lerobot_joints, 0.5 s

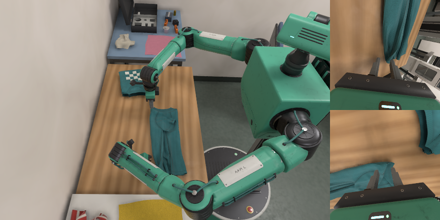R joints 77 39 -86 98 -98 89 58, 584 -183 79, -7 0 -100, 0 -100 0, 36. L joints 75 27 -94 67 108 -108 -48, 567 195 34, -67 1 -74, -74 0 67, 29. Torso joints 627. Base. Camera 570 647 999, -5 -65 -76, -100 2 5
{"right_j1.pos": 76.5, "right_j2.pos": 39.4, "right_j3.pos": -85.9, "right_j4.pos": 97.9, "right_j5.pos": -97.7, "right_j6.pos": 88.8, "right_j7.pos": 58.4, "right_grip.pos": 32, "left_j1.pos": 74.8, "left_j2.pos": 27.1, "left_j3.pos": -93.6, "left_j4.pos": 67.0, "left_j5.pos": 108.4, "left_j6.pos": -107.6, "left_j7.pos": -48.4, "left_grip.pos": 26, "t1.pos": 626.9, "forward.pos": 0.0, "left.pos": 0.0, "turn_left.pos": 0.0}

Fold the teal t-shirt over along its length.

{"right_j1.pos": 76.5, "right_j2.pos": 39.4, "right_j3.pos": -85.9, "right_j4.pos": 97.9, "right_j5.pos": -97.7, "right_j6.pos": 88.8, "right_j7.pos": 58.3, "right_grip.pos": 32, "left_j1.pos": 73.8, "left_j2.pos": 30.4, "left_j3.pos": -93.4, "left_j4.pos": 74.3, "left_j5.pos": 108.5, "left_j6.pos": -105.8, "left_j7.pos": -44.7, "left_grip.pos": 26, "t1.pos": 627.2, "forward.pos": 0.0, "left.pos": -0.1, "turn_left.pos": 0.0}
